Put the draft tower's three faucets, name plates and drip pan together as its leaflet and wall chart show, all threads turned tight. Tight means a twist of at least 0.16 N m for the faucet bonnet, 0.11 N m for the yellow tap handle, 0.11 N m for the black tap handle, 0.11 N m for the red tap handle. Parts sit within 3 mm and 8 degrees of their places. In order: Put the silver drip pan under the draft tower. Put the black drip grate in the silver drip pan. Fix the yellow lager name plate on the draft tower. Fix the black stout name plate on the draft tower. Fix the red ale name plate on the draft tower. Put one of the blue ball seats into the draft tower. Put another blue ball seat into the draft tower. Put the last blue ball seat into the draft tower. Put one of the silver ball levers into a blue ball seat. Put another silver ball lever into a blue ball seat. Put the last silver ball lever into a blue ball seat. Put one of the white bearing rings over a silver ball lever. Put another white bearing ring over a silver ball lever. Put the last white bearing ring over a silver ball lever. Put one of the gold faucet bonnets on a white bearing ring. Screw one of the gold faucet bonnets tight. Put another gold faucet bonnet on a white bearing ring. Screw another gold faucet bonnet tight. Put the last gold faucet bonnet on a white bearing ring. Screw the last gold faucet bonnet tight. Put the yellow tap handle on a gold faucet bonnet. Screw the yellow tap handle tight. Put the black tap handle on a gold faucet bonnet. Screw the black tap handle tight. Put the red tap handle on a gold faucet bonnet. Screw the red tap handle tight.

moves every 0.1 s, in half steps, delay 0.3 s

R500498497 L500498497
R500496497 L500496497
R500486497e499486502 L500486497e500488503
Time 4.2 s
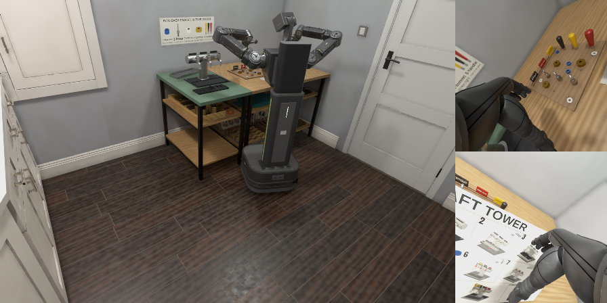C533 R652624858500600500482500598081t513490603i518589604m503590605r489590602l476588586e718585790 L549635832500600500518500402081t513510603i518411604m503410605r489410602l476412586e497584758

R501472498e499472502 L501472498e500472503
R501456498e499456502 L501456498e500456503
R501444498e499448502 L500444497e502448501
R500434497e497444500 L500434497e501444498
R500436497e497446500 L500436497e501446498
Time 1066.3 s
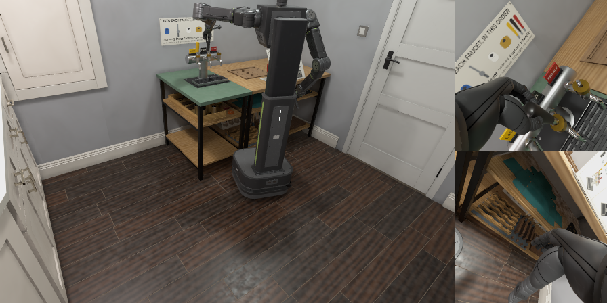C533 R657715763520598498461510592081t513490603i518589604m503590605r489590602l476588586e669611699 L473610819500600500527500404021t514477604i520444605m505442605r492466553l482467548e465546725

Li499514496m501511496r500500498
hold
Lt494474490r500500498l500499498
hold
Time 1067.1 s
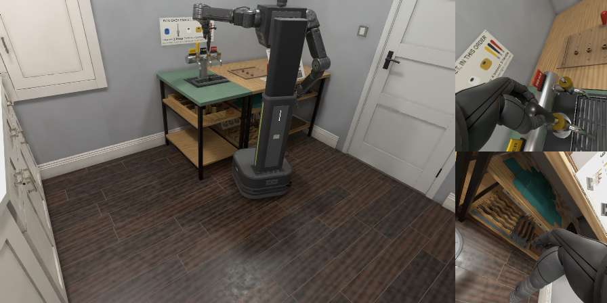C533 R656715763520598498461510592081t513490603i518589604m503590605r489590602l476588586e669611699 L473610819500600500492500400020t518477604i520445605m505445605r492466549l482466544e464547724

L503498501502552499500t491474489i498511496m500512495r499499499l500499500
L498498501504524498500
Lt491476490i499507498m499513495r500499499
hold
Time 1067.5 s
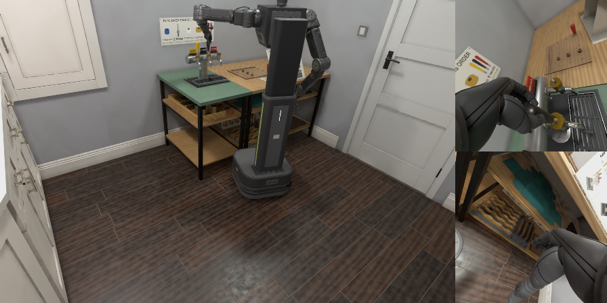C533 R657715763520598498461510592081t513490603i518589604m503590605r489590602l476588586e669611699 L473610819499600499462499408017t518476604i520448604m505444605r492466548l482465543e465549727

Lt490477490i499506498m500514494r500499500
hold
hold
Lt495485495i499503499m499509496
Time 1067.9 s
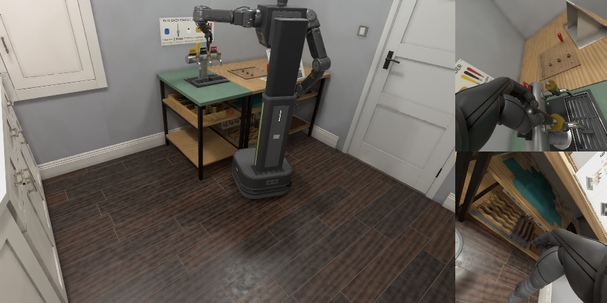C533 R657715763520598498461510592081t513490603i518589604m503590605r489590602l476588586e669611699 L474610818500600500452500412014t518474604i520450604m505444605r492465547l482465543e465550728

Lt498496499i500501500m499502499
Lt500501500i500499500m499499500
Lt499501500i500499500m500499500
Lt498502500i500498500m500498500
Lt498502500i500498500m500498500
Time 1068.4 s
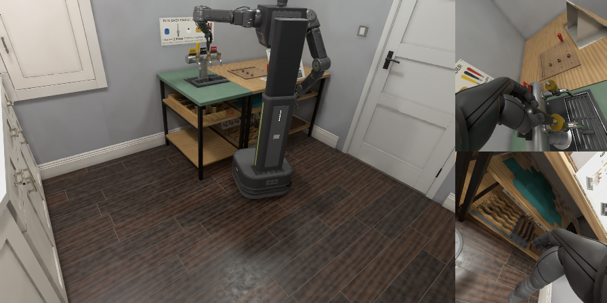C533 R657715763520598498461510592081t513490603i518589604m503590605r490590602l476588586e669611699 L473610819500600500452500412016t519475604i520450604m505443605r491464547l482465543e465550728

Lt496507500i500492500m500494500r500500501l500500501
Lt494509500i500489500l501503503
Lt493509500i499489500r500502505l500501503
L504498498t496504500i499495500r500501503l500501504
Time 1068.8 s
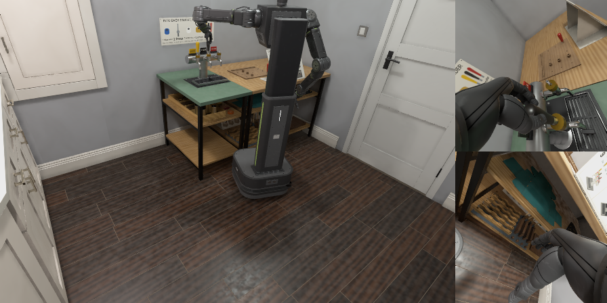C533 R657715763520598498461510592081t513490603i518589604m503590605r489590602l476588586e668611699 L473610819500600501452501412021t520478604i521446605m505441605r491464547l482465543e465550728

Li500500501r500502504l500501503
Lt500499501r500502503l501501503
L503498496500488500500t500499500r500501503
L503498496498454501500t500499500
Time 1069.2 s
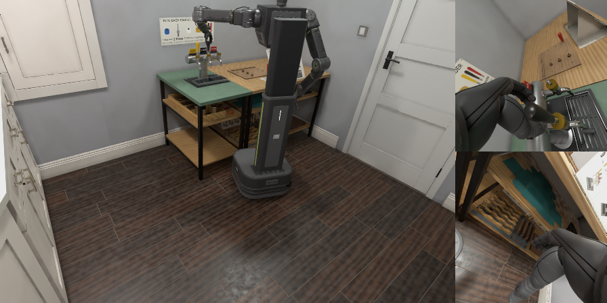C533 R656715763520598498461510592081t513490603i518589604m503590605r489590602l476588586e668611699 L473610819500600500452500412039t513487604i520435605m505436605r492465551l482466546e465550728

L504498495498418501500l500500501
L507498496500394500500r500499501
L510496497503386501500
L509496500504400500500
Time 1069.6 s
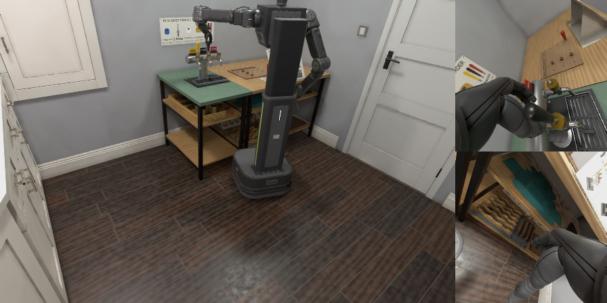C533 R656715763520598498461510592081t513490603i518589604m503590605r489590602l476588586e668611699 L473610819500600500460500409037t513486604i520436606m505436605r492467554l482467549e465550727

L505494502505434502500
hold
hold
L502498499500498500500
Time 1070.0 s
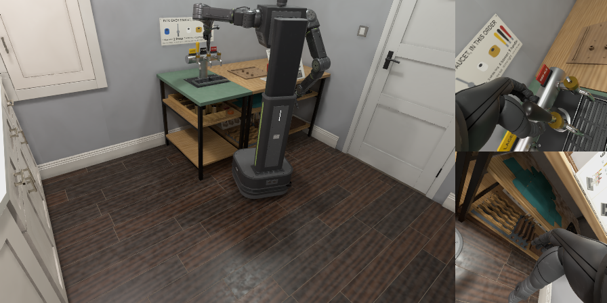C533 R657715763520598498461510592081t513490603i518589604m503590605r489590602l476588586e669611699 L474610818500600499519499402037t513486604i520436606m505436605r492466555l482467550e464547724

hold
Lt500498500i500503500m500502500
L497500499t500495500i500506500m500505500
L496500500i500506500
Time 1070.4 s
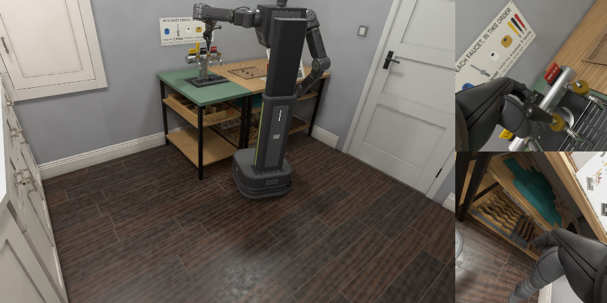C533 R656715763520598498461510592081t513490603i518589604m503590605r489590602l476588586e669611699 L474610819500600500533501406037t513486604i520436606m505436605r492466555l482467550e465547725

L496498500t500496500i500507500m500505500
Lt500496500i500507500m500505500
Lt500496500i500507500m500505500
Lt500501500i499502499m500503500
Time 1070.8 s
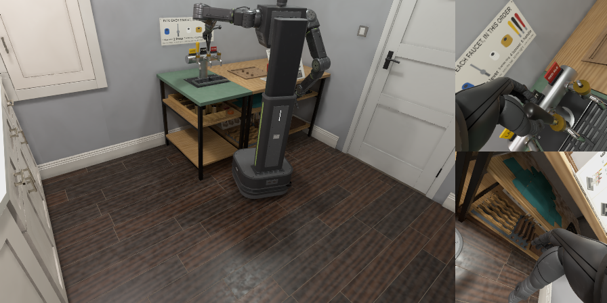C533 R656715763520598498461510592081t513490603i518589604m503590605r489590602l476588586e669611699 L473610819500600500533500406026t513481604i520443606m505441605r492466555l482467550e465547725

Lt501490498i499505498m500504498r500500499l500500499
Lt502479493i498510496m500508496r500500497l501500498
Lt503470489i498514495m500512494
L502498499500504500500t503472490l501500498
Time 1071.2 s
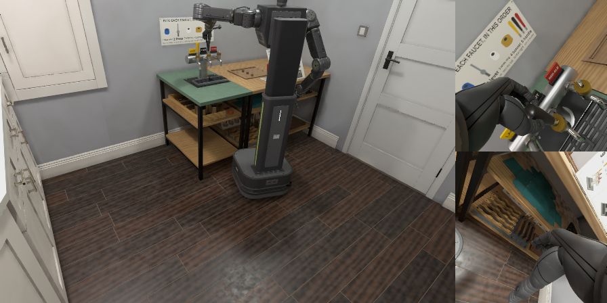C533 R656715763520598498461510592081t513490603i518589604m503590605r489590602l476588586e669611699 L473610819500600500533500406024t513482605i520447606m505444606r492466555l482467550e465547725

L503500496500534500500i497515495m499514495r500500498l501500498
L503500496498572501500i497514495r500500498
L501498497500580500500r500500498l500500498
L500498500502556499500
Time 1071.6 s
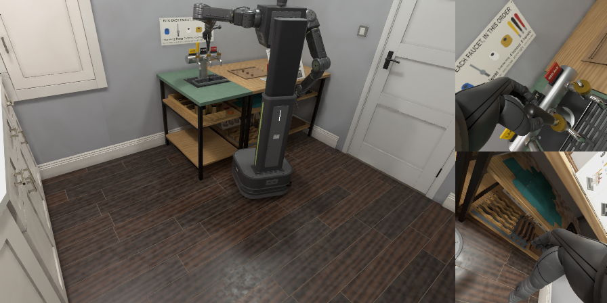C533 R657715763520598498461510592081t513490603i518589604m503590605r489590602l476588586e669611699 L473610819500600500528500404020t513479604i521448605m505444605r492466552l483467547e465547725

Lt498472489m501510495r500500498l500500498
hold
Lt494473490m501509496r500499498l500499498
hold
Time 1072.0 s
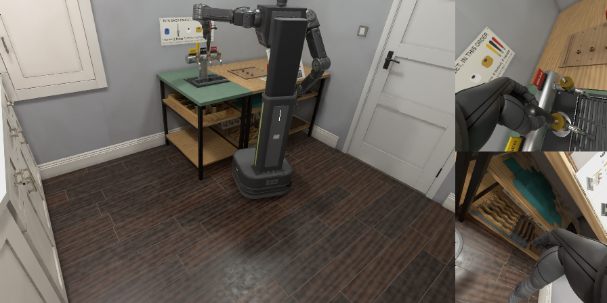C533 R656715763520598498461510592081t513490603i518589604m503590605r489590602l476588586e669611699 L473610819500600500494500400019t519479604i520448605m504447605r492466550l482467545e464547724

L502498499501508502500t493473489
L501500497500540500500
L499500498498576501500t494473489m500511495r499499499l500499499
L500498500500580500500
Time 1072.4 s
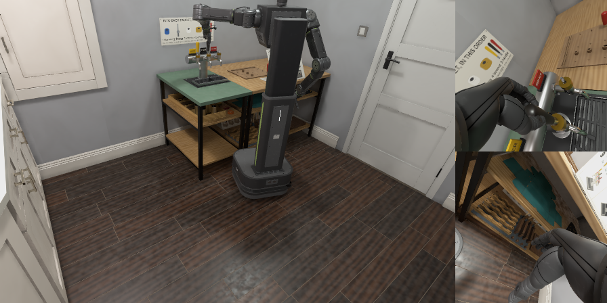C533 R657715763520598498461510592081t513490603i518589604m503590605r489590602l476588586e669611699 L473610819500600500492500400019t517479604i520449605m505446605r492465548l482466543e464548724

L500498500502556499500t492474490i498512496
hold
L494498501502508499500t491477490i499507497m500513494r500499499
hold
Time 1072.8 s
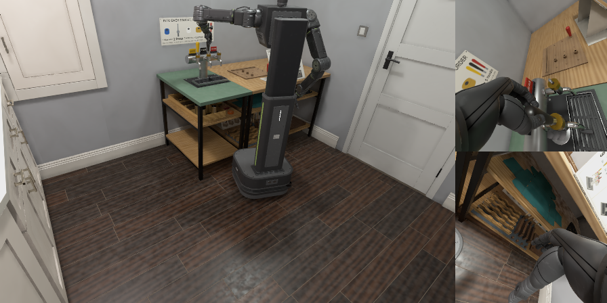C533 R657715763520598498461510592081t513490603i518589604m503590605r489590602l476588586e669611699 L474610819499600499458499409014t518475603i520452604m505445605r491465547l482465543e465550727

Lt489478490
Lt493484494i499505498m500510496
Lt497495499i500501500m500503499
Lt501501500i500498501m499500500
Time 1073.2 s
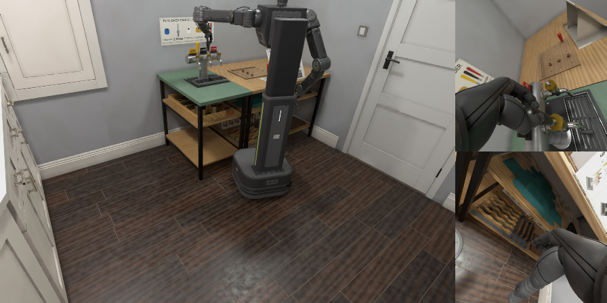C533 R657715763520598498461510592081t513490603i518589604m503590605r489590602l476588586e669611699 L474610819500600500452500412013t518474603i520452604m505445605r491464547l482465542e465551727

Lt500502500i500498500m499499500
Lt499502500i500498500m500499500
Lt498502500i500498500m500498500
Lt497506500i500492500m500494500r500500501l500500501
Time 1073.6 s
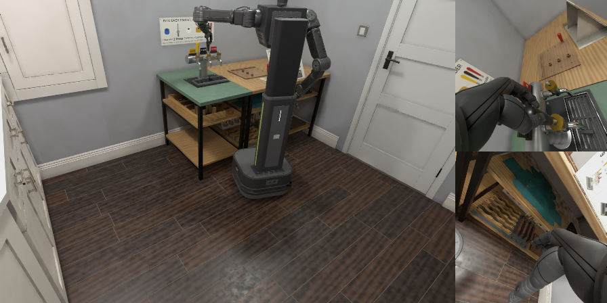C533 R657715763520598498461510592081t513490603i518589604m503590605r489590602l476588586e669611699 L473610819500600500452500412016t520476604i521451605m505443605r491464547l482465542e465551728

Lt494509500i500487500m500492500r500503503l500501504
Lt492510501i500486500m500495500r500501504l500501503
Lt495504501i499493500r500502504l501501505
Lt498500500i499499500r500500505
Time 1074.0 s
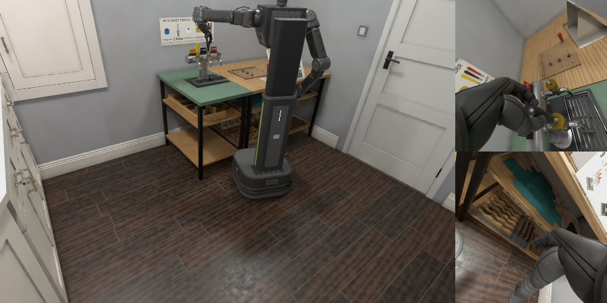C533 R656715763520598498461510592081t513490603i518589604m503590605r489590602l476588586e668611699 L473610819500600500452500412026t518481604i521444605m505439605r491464547l482465543e465551728

Lt500498500l501501503
L504498498500492500500
L504498498500458500500r500500502l500500501
L504500495498420501500l500500501e496474475
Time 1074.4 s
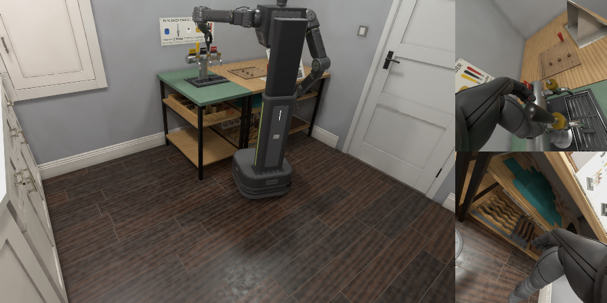C533 R656715763520598498461510592081t513490603i518589604m503590605r489590602l476588586e668611699 L473610819500600500452500412038t512486604i520435605m505435605r491466554l482467549e465551728

L509498495500396500500
L509496495503386501500
L509494500504398500500
L505494502505430502500
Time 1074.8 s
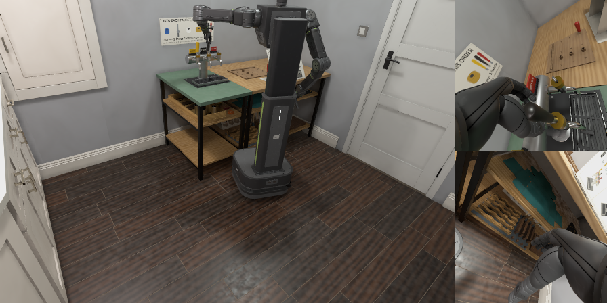C533 R656715763520598498461510592081t513490603i518589604m503590605r489590602l476588586e669611699 L473610818500600498487498401037t513486604i520436605m505435605r491466555l482467550e464548725

hold
hold
hold
hold
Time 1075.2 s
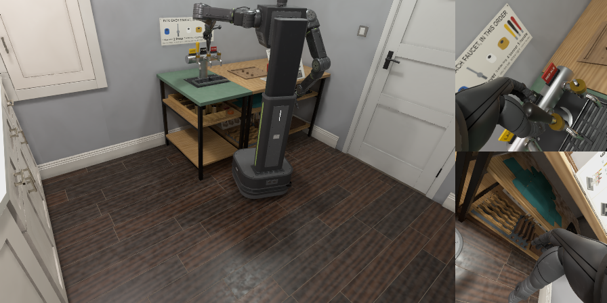C533 R657715763520598498461510592081t513490603i518589604m503590605r489590602l476588586e669611699 L474610819500600500531500405037t513486604i520436605m505435605r491466555l482467550e465546725

L497498499t500498500i500501500m500502500
L496498500t500495500i500504500m500505500
L496498500m500505500
Lt500495500i500504500m500505500
Lt500496500i500504500m500505500
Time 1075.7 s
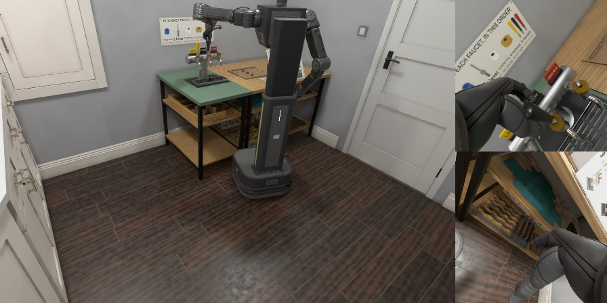C533 R656715763520598498461510592081t513490603i518589604m503590605r489590602l476588586e669611699 L473610819500600500533500406037t513485604i520436605m505436605r491466555l482467550e465546725

Lt500496500i500504500m500505500
Lt500501500i500504501m500500499
Li500504501m500499500
Li500505500
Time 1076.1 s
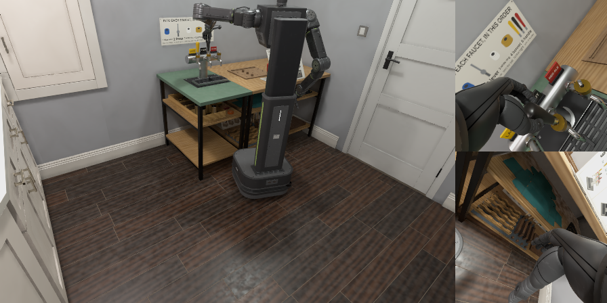C533 R656715763520598498461510592081t513490603i518589604m503590605r489590602l476588586e669611699 L473610819500600500533500406026t513480605i520442605m505442606r491466555l482467550e465547725

L502498499500506500500t500498500i500503500
L503500496499540498500t501489498i499504499m500504499r500500499l500500499
L503500496497578499500t501483496i499506498m500507498r500500497l501500498
L501498497500578500500t501485496i499507497
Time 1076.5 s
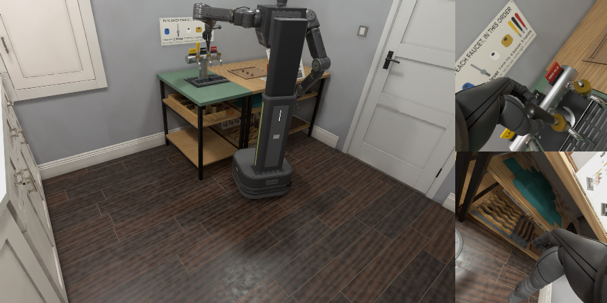C533 R656715763520598498461510592081t513490603i518589604m503590605r489590602l476588586e669611699 L473610819500600500533500406026t513482605i520445606m505441606r491466555l482467550e465547725

L500496500503552501500t501484495i499509497m499507497l501500498
Lt500482494i498509497m499509497r500500498l500500498
Lt498479493i498510497m500509496r500500498
Lt498477492i498512496m500511496r500500498l500500498
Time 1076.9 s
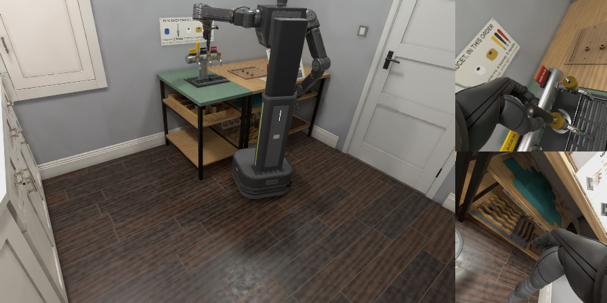C533 R657715763520598498461510592081t513490603i518589604m503590605r489590602l476588586e669611699 L473610818500600499501499400021t514478604i520446605m505443605r492466553l483467548e464547724

Lt498475490i498513495m500512495r500500498
L499498498500510500500t498474490r500500498l501499498
L499498498500546500500t497474490r500500498
L499498498500580500500r500499498l500499498
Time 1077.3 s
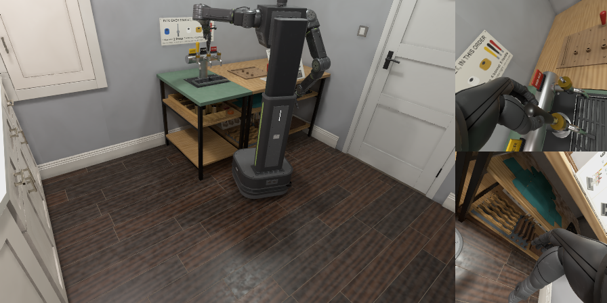C533 R657715763520598498461510592081t513490603i518589604m503590605r489590602l476588586e669611699 L473610819500600500492500400020t516477604i520447605m505443605r492466551l482467546e464547724

L500498500502576499500
L501496502504548498500t494476490
hold
Lt492478491i498509497m501513495r500499499l500499499
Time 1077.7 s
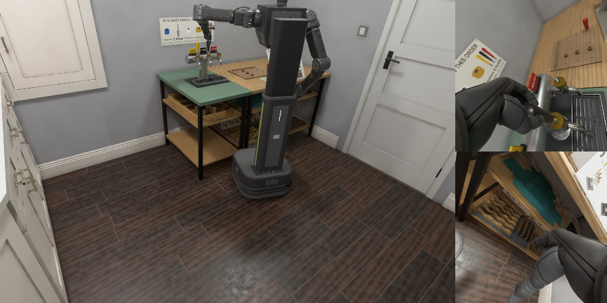C533 R657715763520598498461510592081t513490603i518589604m503590605r489590602l476588586e669611699 L473610818499600499465499406017t518476604i521448605m504444605r492466548l482466544e465550727

hold
Lt491478490
L498498501t495487495i499505498m499508497
L502498499t499498500i500501500m499501500
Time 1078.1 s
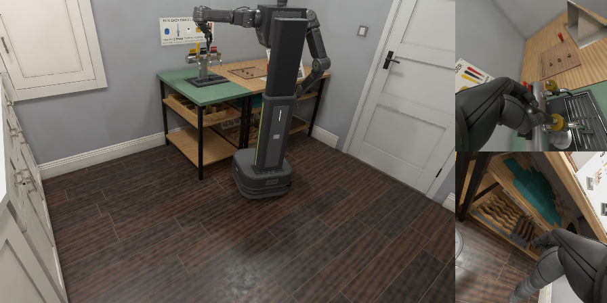C533 R657715763520598498461510592081t513490603i518589604m503590605r489590602l476588586e669611699 L473610819500600500453500412014t518474604i520450604m505444605r492465548l482466543e465551727

L505498497t500501500i500499500m499499500
Lt500501500i500498500m500498500
Lt499501500i500498500m500498500
Lt499502500i500497500m500497500
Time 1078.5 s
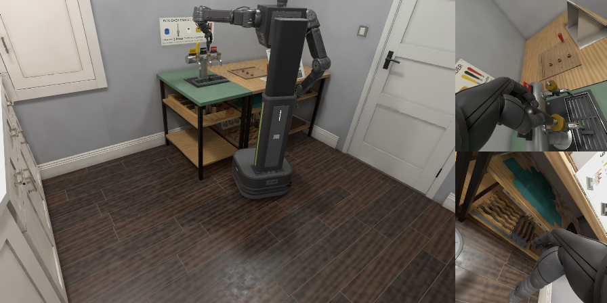C533 R657715763520598498461510592081t513490603i518589604m503590605r489590602l476588586e669611699 L474610819500600501453501412017t519476604i520450604m505444605r492465547l482465542e465551727

Lt497508500i500491500m500493500r500501502l500502502
Lt495511500i500489501m500493500r500501505l500502505
Lt495508500i500491501m500496500r500501505l500501503
Lt497503500l500500502
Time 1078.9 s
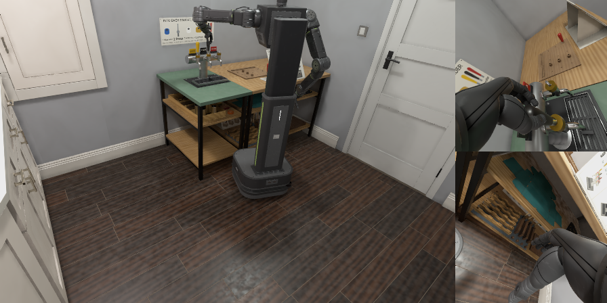C533 R656715763520598498461510592081t513490603i518589604m503590605r489590602l476588586e669611699 L474610818500600501453501412024t518479604i520445604m505439605r492465547l482466543e465550727

Lt498497500i500502500m500501500r500500504l501500504
L498498501t499494500i500505500m500505500
L495498503
L495498503t499496500i500505500m500505500l500500501
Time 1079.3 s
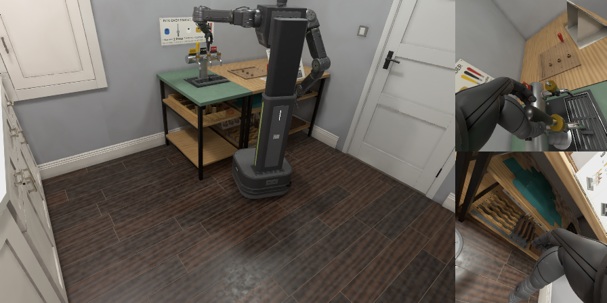C533 R656715763520598498461510592081t513490603i518589604m503590605r489590602l476588586e669611699 L474610819500600500452500412038t514486604i520437605m505435605r492466552l482467546e465550727

Lt500497500i500505500m500505500
L500498500t500497500i500505500m500505500
Lt500502500m500505500
Lt500498500i499502500m500501500
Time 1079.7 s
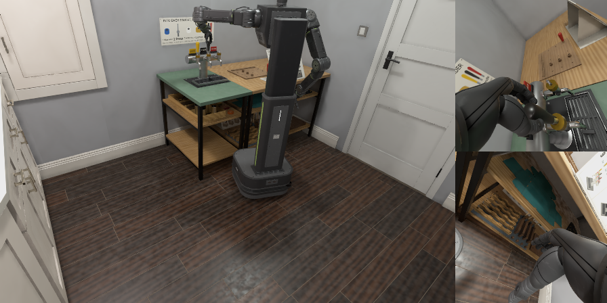C533 R656715763520598498461510592081t513490603i518589604m503590605r489590602l476588586e669611699 L473610819500600500453500412026t513481604i520443605m505441605r492466555l482467550e465551728

Lt500490498i499504499m500503499r500500499l500500499
L505498497t501482496i499506498m500505498r500500497l500500498
L509498495t501481495i499508497m500506497l501500498
L511498494t501481495i499510497m500509497l501500498
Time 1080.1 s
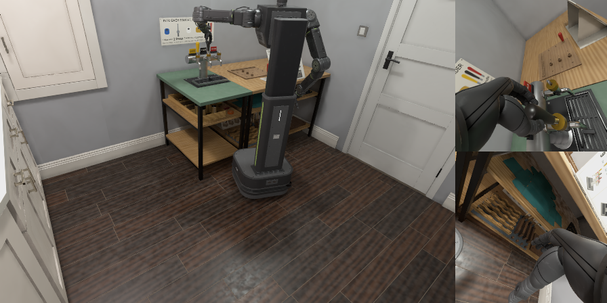C533 R657715763520598498461510592081t513490603i518589604m503590605r489590602l476588586e669611699 L473610819500600500452500412024t513482604i520445606m505444605r492466555l482467550e465551728

L511498494r500500498l501500498
Lm500509497r500500498l500500498
Lt502482495r500500498l500500498
hold
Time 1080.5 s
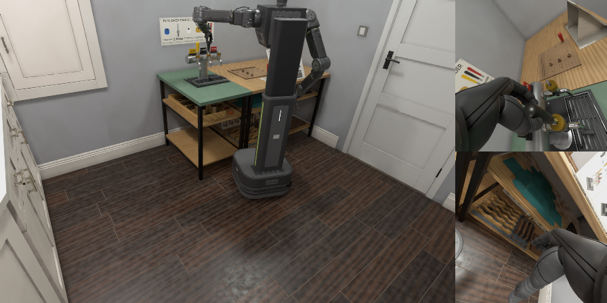C533 R656715763520598498461510592081t513490603i518589604m503590605r489590602l476588586e669611699 L474610819500600500452500412021t512479604i520446605m505444605r492466552l483467548e465551727

Lr500500498l500500498
hold
hold
L503498496r499499498l500499499
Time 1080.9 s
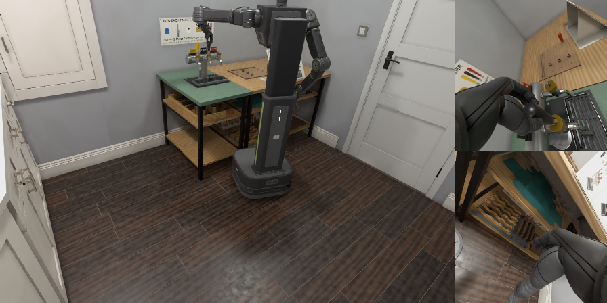C533 R656715763520598498461510592081t513490603i518589604m503590605r489590602l476588586e669611699 L474610819500600500452500412021t512479604i521446605m505444605r492466550l483467545e465551727

hold
hold
L503498496
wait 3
Lt502491498i499505499m500505499r500499500
Lt500499500i500501500m500501500r500500499
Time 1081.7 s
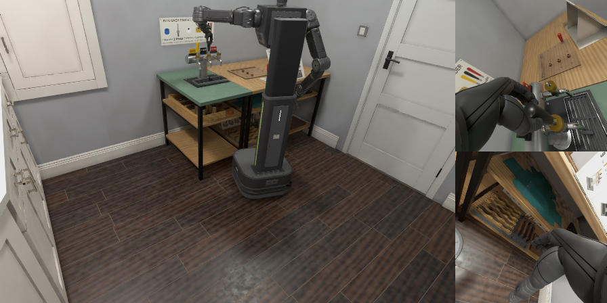C533 R656715763520598498461510592081t513490603i518589604m503590605r489590602l476588586e669611699 L474610818500600500452500412021t512479604i521446605m505444605r491465547l482466543e465551727

Lt500501500i500499500m500499500r500501500
Lt500501500i500498500m500498500r500501500
Lt500501500i500498500m500497500
Lt500502500i500497500m500497500r500499500
Lt500507500i500491500m500493500r500500502l500500502
Lt500505500i499492500r500499504l500501502
Lm500496500r500501504
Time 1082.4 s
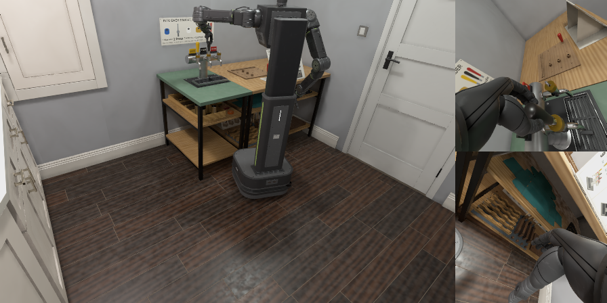C533 R656715763520598498461510592081t513490603i518589604m503590605r489590602l476588586e669611699 L474610818500600500452500412026t512481605i521444606m505441606r492466548l482466543e465551727

Ll500501504
Lr500500502
Lr500500502
hold
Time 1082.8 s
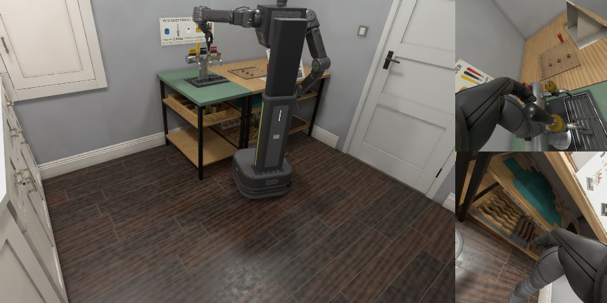C533 R656715763520598498461510592081t513490603i518589604m503590605r489590602l476588586e669611699 L474610818500600500452500412039t512486605i520435606m505435606r492465551l482467545e465551727

Lr500500502l501500501
hold
Lr500500502
Ll500500501
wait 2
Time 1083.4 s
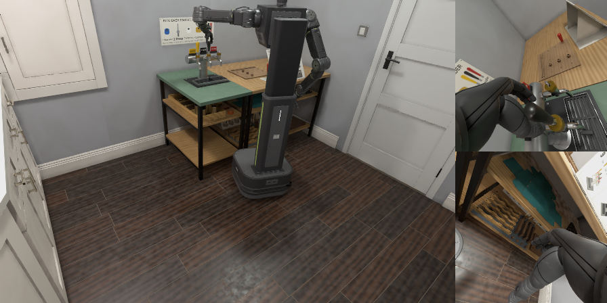C533 R656715763520598498461510592081t513490603i518589604m503590605r490590602l476588586e669611699 L474610818500600500452500412039t512487605i520435606m505435606r492466555l482467550e465551727

L501480497t500502500i500497500m500498500
L501464497
L502450499
L504448498
L504462498
hold
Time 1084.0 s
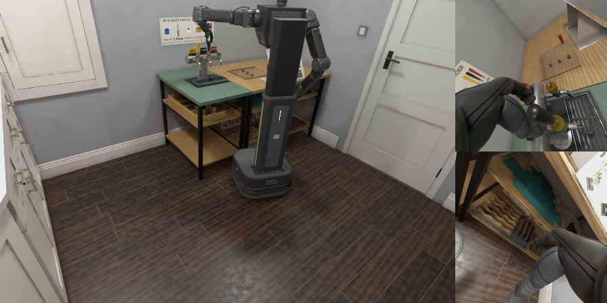C533 R656715763520598498461510592081t513490603i518589604m503590605r489590602l476588586e669611699 L474607818500600500452500412043t512488605i520433606m505433606r492466556l482467550e465550726

L502492499
hold
hold
hold
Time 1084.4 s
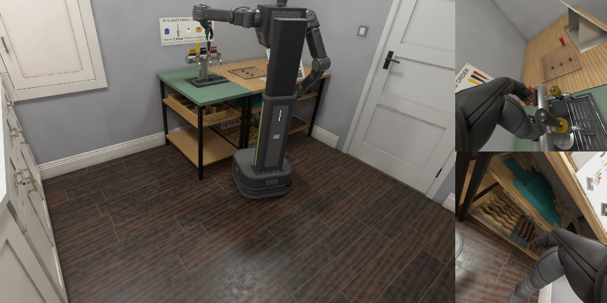C533 R656715763520598498461510592081t513490603i518589604m503590605r489590602l476588586e669611699 L474601818500600500452500412043t512488605i520432606m505433606r492466556l482467550e465548725

L504478498500502500500t500497500i500501500m500502500
L503460496t501491499i500504499m500505499r500500499l500500499
L503460496t500499500i500502500m500501500r500500499
Li500501500r500501500
Lr500500501
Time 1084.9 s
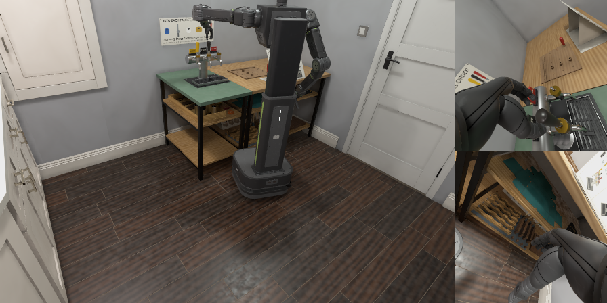C533 R656715763520598498461510592081t513490603i518589604m503590605r489590602l476588586e669611699 L474599818500600500452501412041t512487605i520433606m505434606r492466556l482467550e465547725

Lt500502500l500500501
L502498499
hold
B501496496
